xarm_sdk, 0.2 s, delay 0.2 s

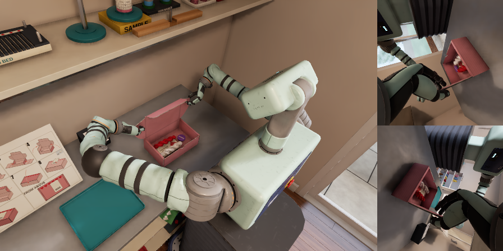R 544 -217 187, 47 65 -60, -82 57 -3, 16, tips 13 24 104, 18 53 105, 3 53 105. L 546 107 187, 46 -65 -60, 83 56 3, 10, tips 13 -28 105, 18 -50 106, 3 -52 105. Base. Camera -92 491 1017, 44 -52 -73, -68 -73 10
right.set_servo_cartesian([544.1, -217.4, 187.3, -176.9, 53.0, -122.4])
right.set_gripper_position(171)
right.move_thumb(12.9, 24.1, 104.3)
right.move_index(17.7, 53.3, 105.1)
right.move_middle(3.3, 52.6, 105.0)
left.set_servo_cartesian([546.2, 107.3, 186.8, 177.4, 53.1, 122.2])
left.set_gripper_position(108)
left.move_thumb(13.2, -27.9, 104.9)
left.move_index(17.7, -49.5, 105.8)
left.move_middle(3.1, -52.1, 105.0)
base.move(0.0, 0.0, 0.0)

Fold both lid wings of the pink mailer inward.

right.set_servo_cartesian([544.2, -217.4, 187.2, -176.9, 53.0, -122.4])
right.set_gripper_position(48)
right.move_thumb(12.9, 30.0, 104.3)
right.move_index(17.7, 47.0, 105.2)
right.move_middle(3.3, 45.2, 105.0)
left.set_servo_cartesian([546.2, 107.3, 186.7, 177.4, 53.1, 122.2])
left.set_gripper_position(0)
left.move_thumb(13.7, -39.2, 101.3)
left.move_index(17.3, -40.1, 103.0)
left.move_middle(3.1, -47.6, 103.7)
base.move(0.0, 0.1, 0.0)
